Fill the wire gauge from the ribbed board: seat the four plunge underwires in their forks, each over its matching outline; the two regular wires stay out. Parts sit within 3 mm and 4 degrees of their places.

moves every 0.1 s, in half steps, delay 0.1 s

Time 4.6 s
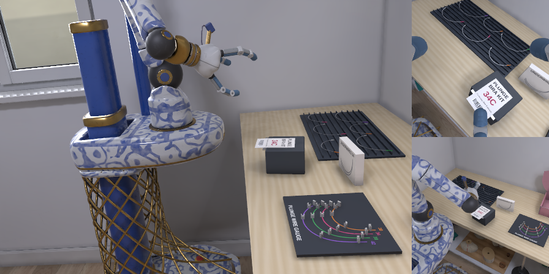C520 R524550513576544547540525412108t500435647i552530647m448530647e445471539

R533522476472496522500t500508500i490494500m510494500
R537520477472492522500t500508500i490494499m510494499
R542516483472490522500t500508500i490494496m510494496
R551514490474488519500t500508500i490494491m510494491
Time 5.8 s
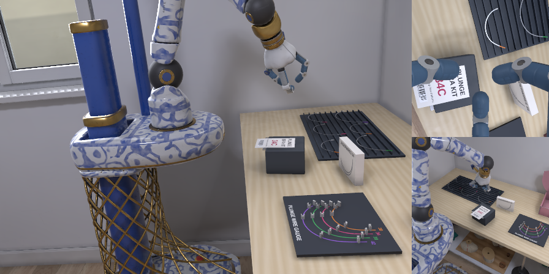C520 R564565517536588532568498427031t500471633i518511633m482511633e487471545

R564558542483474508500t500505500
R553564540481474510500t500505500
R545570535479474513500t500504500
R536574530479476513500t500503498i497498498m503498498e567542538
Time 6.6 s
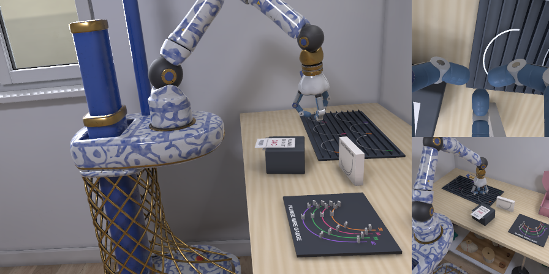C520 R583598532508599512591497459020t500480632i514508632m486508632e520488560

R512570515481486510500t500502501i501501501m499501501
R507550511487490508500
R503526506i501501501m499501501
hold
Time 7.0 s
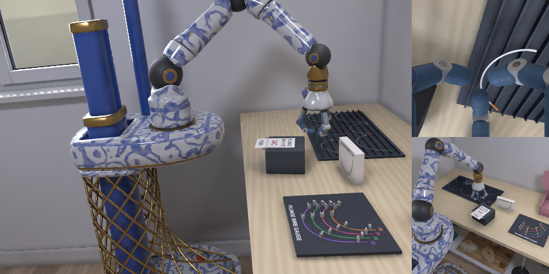C520 R585612535500600500595500469019t500482633i515509632m485509632e529499567

hold
hold
hold
hold
R512512486500496500500
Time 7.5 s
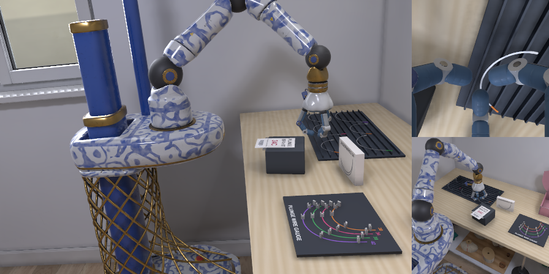C520 R585612535500600500595500469020t500482633i515509633m485509633e529500568

R523524477500494500500
R518528484
R505524495500498500500
R500520500
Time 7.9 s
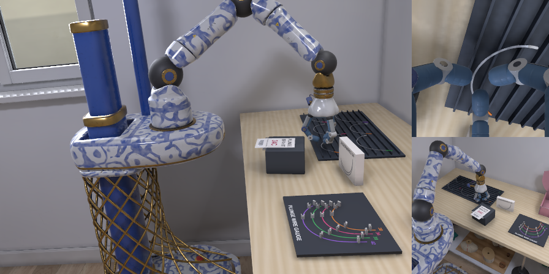C520 R588617532500600500596500471020t500482633i515509633m485509633e533504565

R502514500
R504508498
R504504498
R502504500
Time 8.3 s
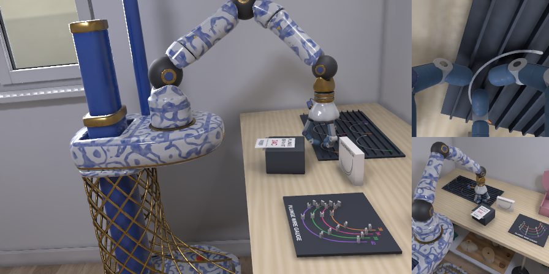C520 R589620531500600500596500472020t500482633i515509633m485509633e535506564

R502504500
hold
hold
R504500500t500503500i498499500m502499500
R508500497t500505500i496498500m504498500
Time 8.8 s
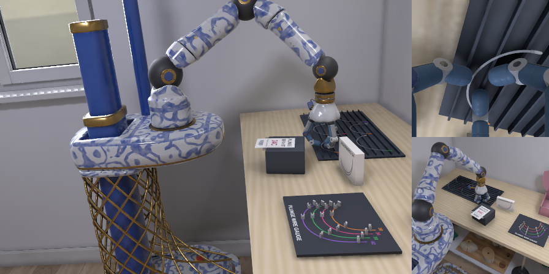C520 R589620531500600500596500472020t500482633i515509632m485509632e535507564

R508500497t500505500
R508500497t500505500i496498500m504498500e505510505
Rt500504500i496497500m504497500e503508508
Rt500504500i496497500m504497500
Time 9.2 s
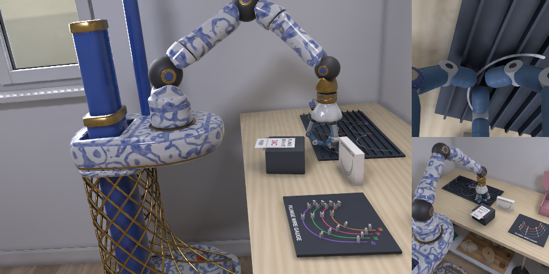C520 R591620531500600500596500472011t500487633i512507632m488507632e536508564

Rt500505500i496497500m504497500
R500500500t500502500i496498500m504498500
Rt500501499i499499499m500500499
Rt500502498i497498497m502498498
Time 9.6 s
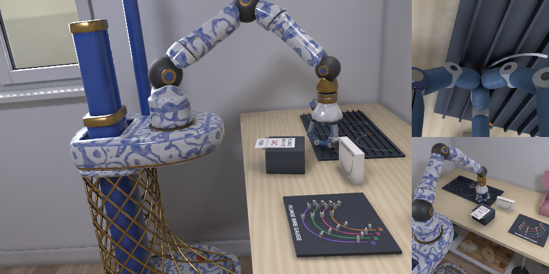C520 R591620531500600500596500472003t500491634i508505634m492505633e536508565

hold
hold
R500496500i498497498
R500492500
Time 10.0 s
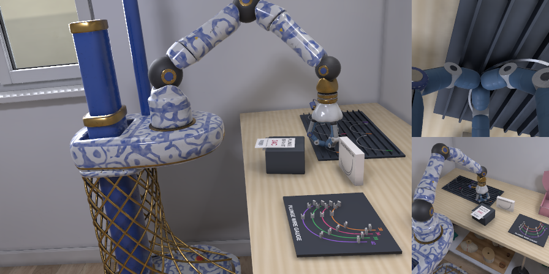C520 R591620531500600500596500472002t500491633i507505633m493505632e536508565

R500490500
R500488500
R500480500
R500470498
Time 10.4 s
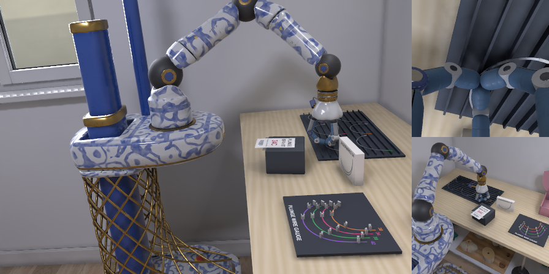C520 R591619531500600500596500472002t500491633i507505633m493505632e536507565

R500460498
R500456500
R500470500
hold
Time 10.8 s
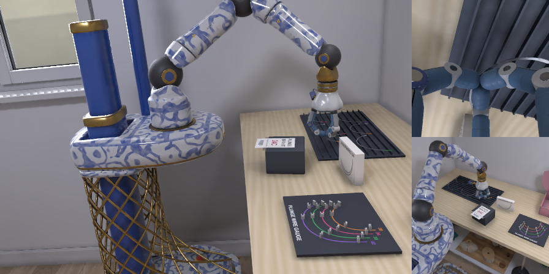C520 R591610531500600500596500472002t500491633i507505633m493505632e533503565

hold
hold
R497482494497498492500
R494464485496496480500
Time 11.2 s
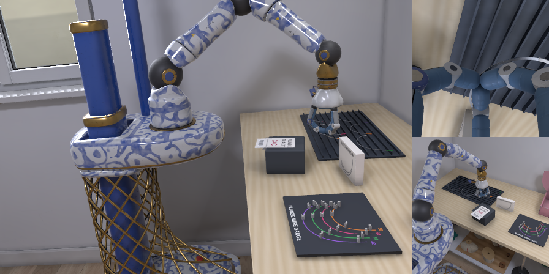C520 R591609531500600500596500472002t500491633i507505633m493505632e532502565

R486452471495494472500
R483448458492494469500
R483452448488492467500
R483458442486490468500
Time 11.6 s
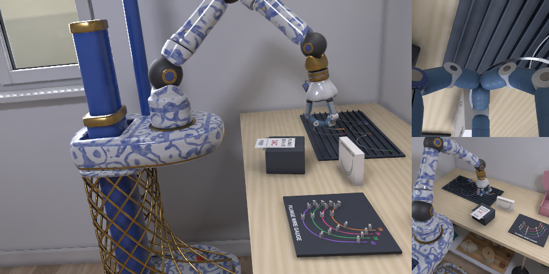C520 R589599524519598496595481476002t500491633i507505633m493505632e522490562

R480464434482490470500
R479470428478490472500
R478476424475488477500
R478478420473488481500e453478427
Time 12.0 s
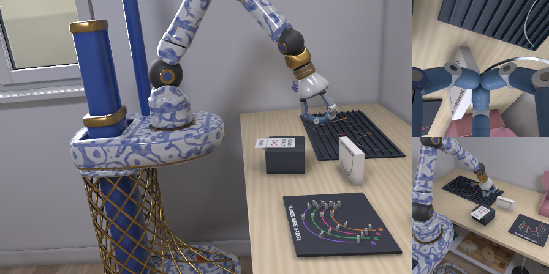C520 R586591509542590486589457487002t500491633i507505633m493505632e509480551

R475482412473488491500e466488436
R474486405474488501500e482496452
R475494400477488507500e497504464
R473500399477488511500e508510467
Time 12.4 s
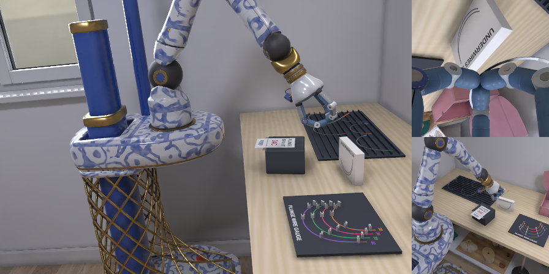C520 R580587490550582473586449504002t500491633i507505633m493505632e502477538

R473504399477488513500t500503498i499497498m501498499e512512464
R475508400478490515500e515516462
R475516400484490520500e535526471
R476522402491490525500i498499498m502498498e554536483
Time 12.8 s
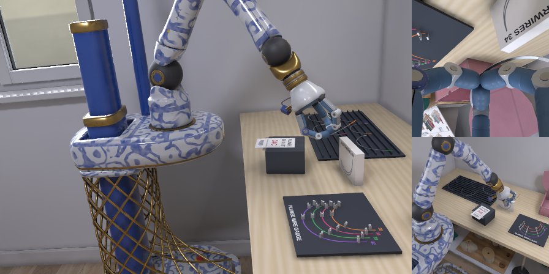C520 R575588467545582463589460520002t500491633i507505633m493505632e504480529

R479526412500490530500e564548484
R480528418508490531500e565558474
R480530424514492531500
R483534432516492530500
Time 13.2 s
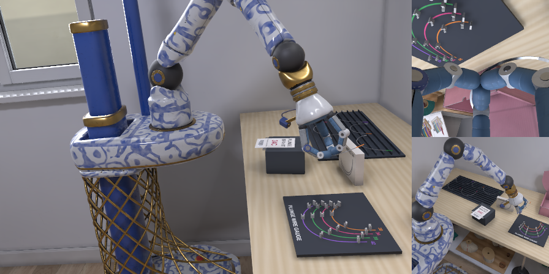C520 R570594447530589466594480528002t500491633i507505632m493505632e517490524

R486538439518492530500
R489542445522492528500
R490548451523494525500
R491550459525494523500
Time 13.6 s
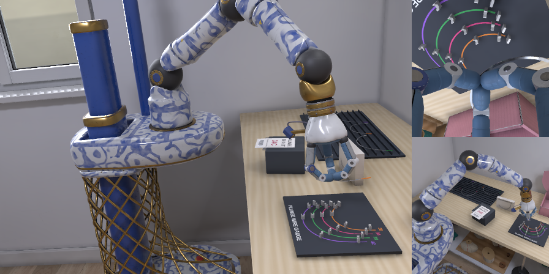C520 R566602434510598482594497533002t500491633i507505632m493505632e526507511

R496542470520496518500
R498530482514498512500
R499514494507498505500
R500504498
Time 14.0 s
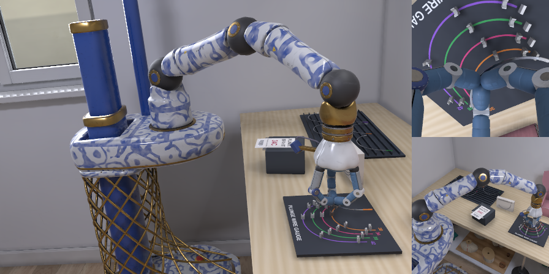C520 R564612428495600497593505536002t500491633i507505632m493505632e527527497

hold
hold
R509514493499506506500
R515530488498510514500
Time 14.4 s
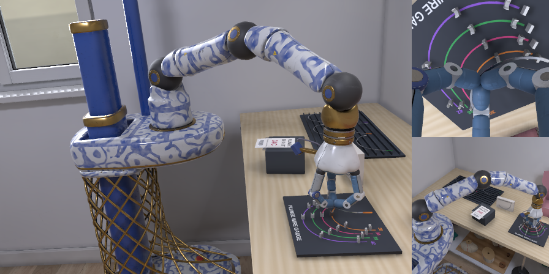C520 R564613427495600498593505537002t500491633i507505632m493505632e527528496

R511530491
R504518498
R500510502
R500510502
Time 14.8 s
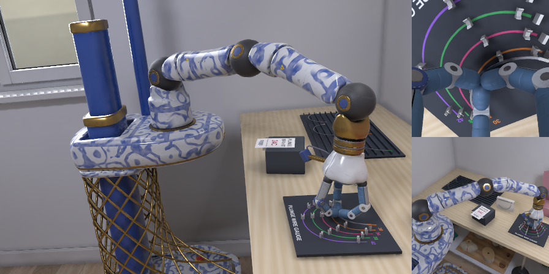C520 R566618426488599497594512533002t500491633i507505632m493505632e528539493

R500508500
R500506500500500500500
hold
hold
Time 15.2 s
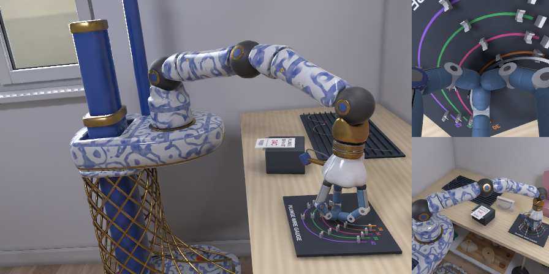C520 R566620426489599497594512533002t500491633i507505632m493505632e528540493

R500500500
hold
Rt500502499m501498499
R498502500503500492500t500499499i500500499m499499499
